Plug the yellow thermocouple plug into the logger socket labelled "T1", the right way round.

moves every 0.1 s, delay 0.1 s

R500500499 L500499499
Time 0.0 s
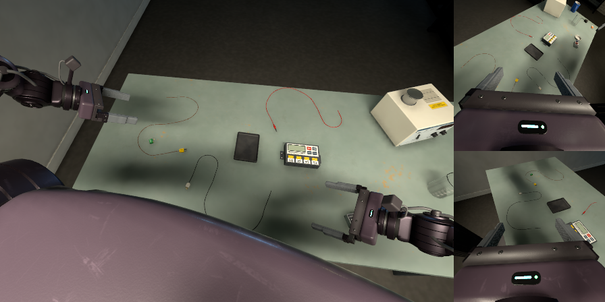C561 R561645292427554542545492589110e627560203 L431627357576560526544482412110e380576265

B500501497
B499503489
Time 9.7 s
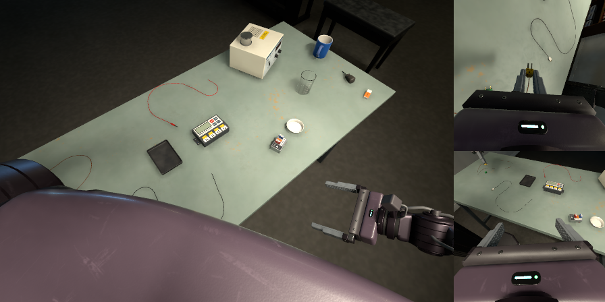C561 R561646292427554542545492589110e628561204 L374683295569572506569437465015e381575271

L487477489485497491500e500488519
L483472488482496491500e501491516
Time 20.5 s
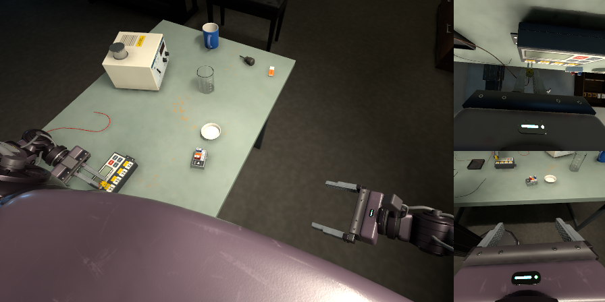C561 R561645292427554542545492589110e628560203 L399672316577552462544500590015e390577294

hold
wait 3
L500500499500499500500
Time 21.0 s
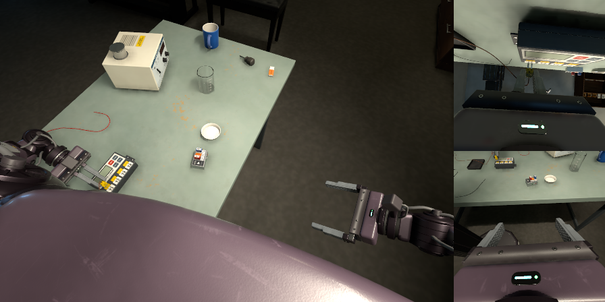C561 R561645292427554542545492589110e628560203 L400672316577552462544500590015e390577294

hold
L500501499
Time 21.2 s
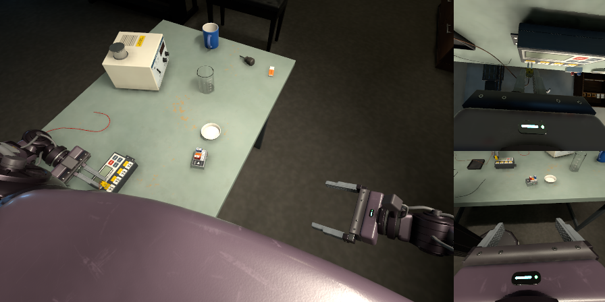C561 R561645292427554542545492589110e628560203 L399672316577552463544500590015e390577294

L501502500
L501502499
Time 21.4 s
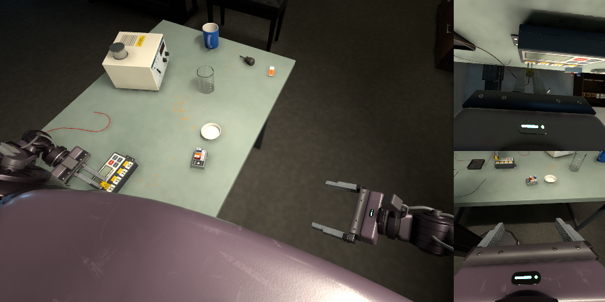C561 R561645292427554542545492589110e628560203 L400673317577552463543500590015e390578294

L500501499
L500502499
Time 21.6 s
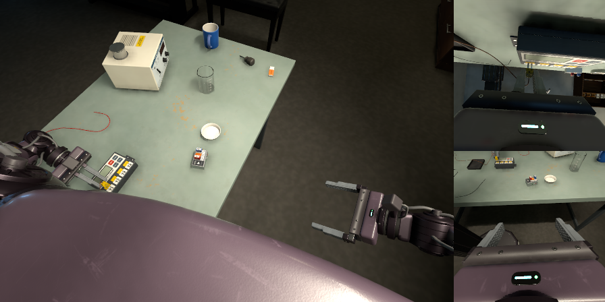C561 R561645292427554542545492589110e628560203 L399673317577552463544500590015e390578294

L500503498
L501504499
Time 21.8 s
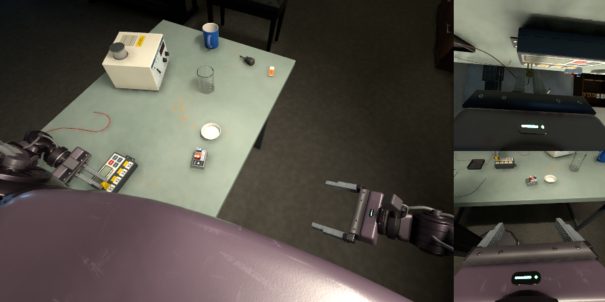C561 R561645292427554542545492589110e628560203 L399674317577552463543500590015e391579294

L501505499
L501506499
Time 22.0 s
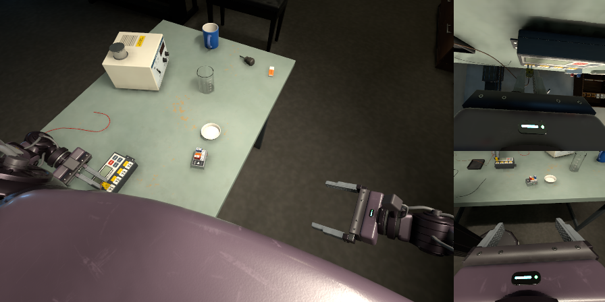C561 R561645292427554542545492589110e628560204 L399675317577552463544500590015e391580294

L501506499
L501507499
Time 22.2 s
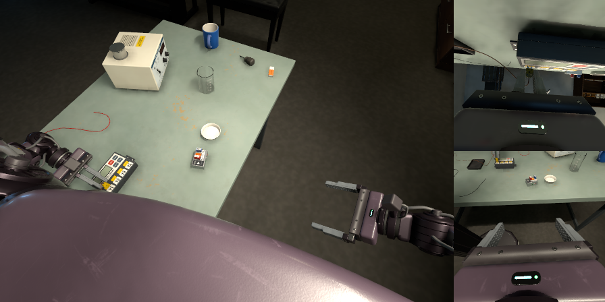C561 R561645292427554542545492589110e627560204 L399675317577551462544500590015e391581294

L501508499
L501506499
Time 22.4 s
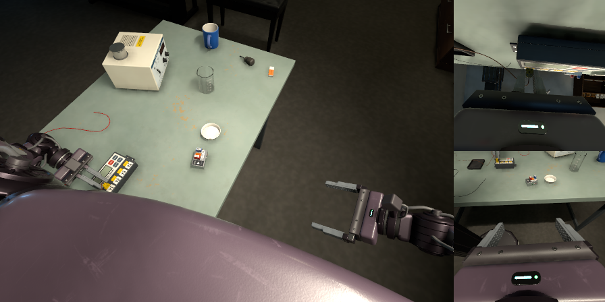C561 R561645292427554542545492589110e627560204 L399676317577551462544500590015e392582294

hold
hold
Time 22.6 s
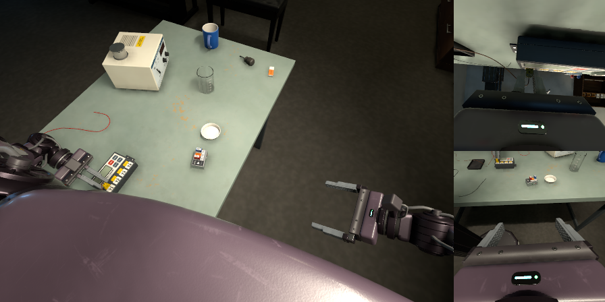C561 R561645292427554542545492589110e627560204 L399676317577551462544500590015e392583294

L501503499
L501502499
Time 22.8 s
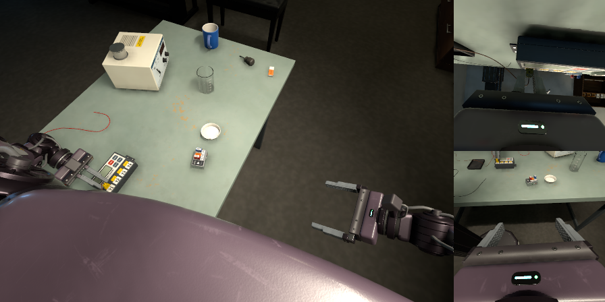C561 R561645292427554542545492589110e627560204 L399676317577551462544500590015e392582294

L501500499
L501499499
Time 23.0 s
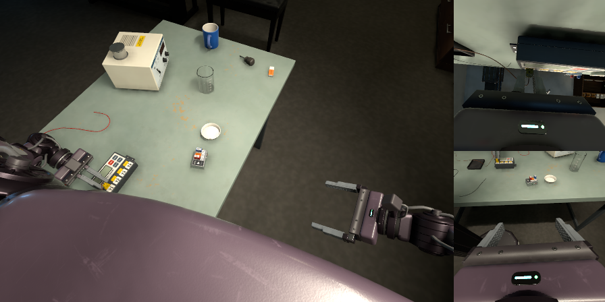C561 R561645292427554542545492589110e628560204 L399676317577552463544500590015e392582294

hold
hold
